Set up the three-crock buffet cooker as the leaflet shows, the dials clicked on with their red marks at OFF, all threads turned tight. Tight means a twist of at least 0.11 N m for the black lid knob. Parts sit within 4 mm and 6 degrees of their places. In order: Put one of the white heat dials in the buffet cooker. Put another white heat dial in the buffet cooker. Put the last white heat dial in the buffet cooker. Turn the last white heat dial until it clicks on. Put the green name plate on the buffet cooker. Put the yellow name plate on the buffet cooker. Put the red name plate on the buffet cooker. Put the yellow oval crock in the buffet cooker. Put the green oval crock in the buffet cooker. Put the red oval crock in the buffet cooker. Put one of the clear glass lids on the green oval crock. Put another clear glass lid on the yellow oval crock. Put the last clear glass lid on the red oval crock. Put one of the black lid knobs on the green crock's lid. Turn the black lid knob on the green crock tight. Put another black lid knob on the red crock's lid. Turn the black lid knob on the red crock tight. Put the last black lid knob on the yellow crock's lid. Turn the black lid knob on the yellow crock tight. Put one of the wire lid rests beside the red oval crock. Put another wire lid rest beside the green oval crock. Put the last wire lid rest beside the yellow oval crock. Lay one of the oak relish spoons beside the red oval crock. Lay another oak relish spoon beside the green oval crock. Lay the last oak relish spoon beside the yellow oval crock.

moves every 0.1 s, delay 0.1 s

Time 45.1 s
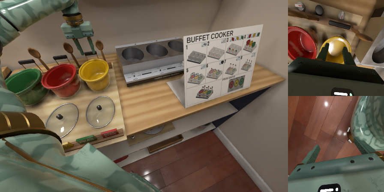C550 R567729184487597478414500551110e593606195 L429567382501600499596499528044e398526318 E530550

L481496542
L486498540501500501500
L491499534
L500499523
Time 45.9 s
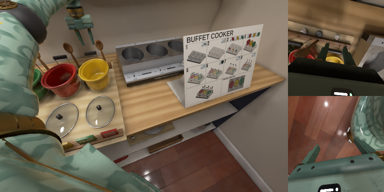C550 R567729184487597478414500551110e593606195 L424566402500600500596500528044e421523331 E530550

hold
hold
hold
hold
L502499500
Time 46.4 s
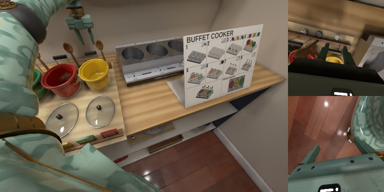C550 R567729184487597478414500551110e593606195 L424566402500600500596500528044e421523331 E530550

hold
hold
hold
L500500500500477500500
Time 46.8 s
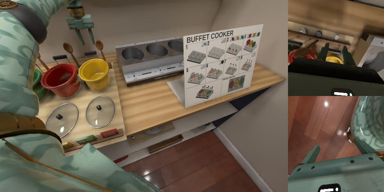C550 R567729184487597478414500551110e593606195 L425566402500600500596500528044e422523331 E530550

L500500500501454500500
L500499499501446500500
L499499499501450500500
L500499500501468500500
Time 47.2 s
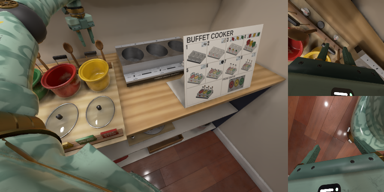C550 R567729184487597478414500551110e593606195 L425566402500600500553500585044e422523331 E530550

L500499500500489500500
L500499499500498500500
hold
hold
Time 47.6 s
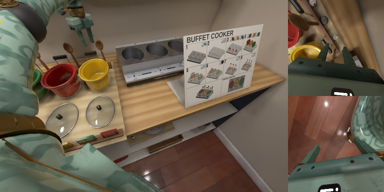C550 R567729184487597478414500551110e593606195 L425566402500600500544500590044e422522331 E530550

hold
L500500500500523500503
L500500500499546500500
L499500499499554500500
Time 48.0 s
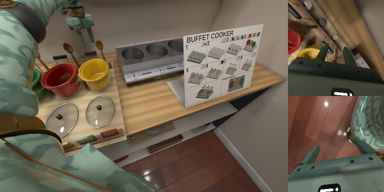C550 R567729184487597478414500551110e593606195 L425566402500600500571500570047e422523331 E530550

L500501499499551500500
L502507500500533499500
L503514500500512499500
L502518500e494505497
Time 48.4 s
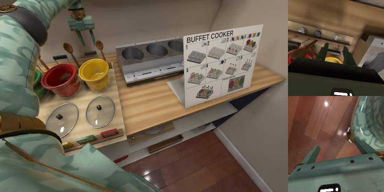C550 R567729184487597478414500551110e593606195 L426570402501600500596499528047e420526331 E530550

L500521500
L500527499
L500534500
L500537500
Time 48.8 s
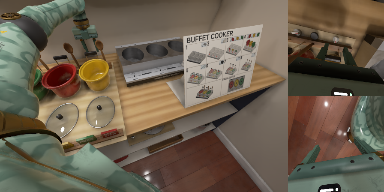C550 R567729184487597478414500551110e592606195 L426582402501600500596499529047e418531330 E530550

L500536500
L499535499
L499533500
L499525500
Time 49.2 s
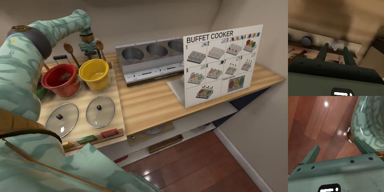C550 R567729184487597478414500551110e593606195 L426597402501600500596499529047e417537331 E530550

L500515500501501500500
L500507499
hold
hold
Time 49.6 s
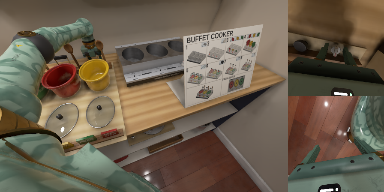C550 R567729184487597478414500551110e593606195 L426602402501600501596499528047e417539331 E530550

L500499500500500500460
L500499500500500500460
L500499500500500500460
hold
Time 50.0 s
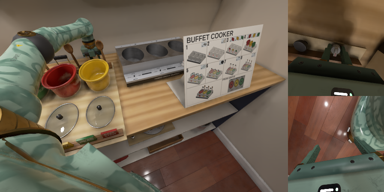C550 R567729184487597478414500551110e593606195 L426602402501600501596499528029e417539331 E530550

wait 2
L500489499
L500477499
L500472499
L500473500
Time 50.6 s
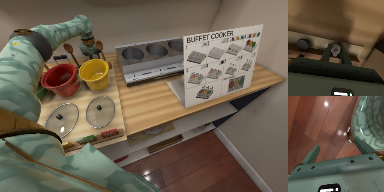C550 R567729184487597478414500551110e593606195 L426595402501600501596499528029e416536330 E530550

L500473500e503485501
L500473500
L500472499
L500473499
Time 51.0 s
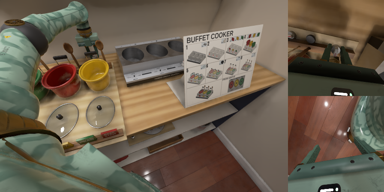C550 R567729184487597478414500551110e592606195 L426584402501600501596499528029e417530330 E530550

L500473499
L500473499499499500500
L501473500
L499475499500500500500
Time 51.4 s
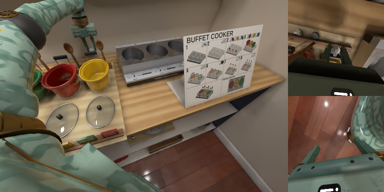C550 R567729184487597478414500551110e592606195 L426572402501600500596499528029e420526331 E530550

L495485491
L491494481
L497499469
L508501459
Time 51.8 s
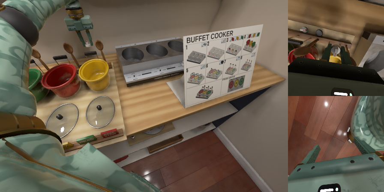C550 R567729184487597478414500551110e593606195 L424567397500600501596499528029e408525325 E530550

L517501457499504499500
L522501461499509499500
L522502476498514499500
L522502490498517499500
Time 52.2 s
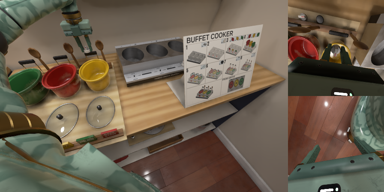C550 R567729184487597478414500551110e593606195 L431567381500600502598499519029e397528318 E530550

L522502497499518500500
L522502499500519500500
L521501499500519500500
L520502498500519500500
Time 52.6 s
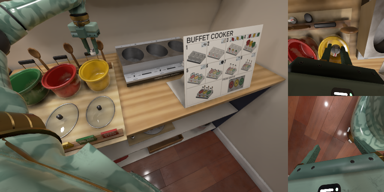C550 R567729184487597478414500551110e592606195 L440568379501600500600499492029e401527320 E530550

L520501498500519499500e508497505
L521501498500518499500e509496507
L521501499500518500500e510498507
L520502499500519500500e510499507
